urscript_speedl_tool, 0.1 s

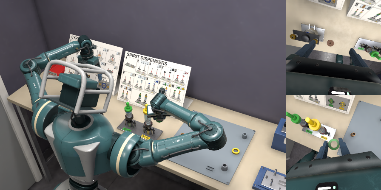R -1 1100 1202, -1 87 50, 100 0 3, 35. L -361 1054 1522, 0 100 0, 85 0 -53, 110. Base. Camera 2175, -5 62 78, 100 7 0

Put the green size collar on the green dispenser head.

speedl(in_tool([0.101, -0.166, -0.076, -0.11, 0.00, 0.17]), a=5) # right
rq_move(183) # right
speedl(in_tool([0.000, 0.000, 0.000, 0.00, 0.00, 0.00]), a=5) # left
rq_move(0) # left
set_base([0.000, 0.000, 0.00])
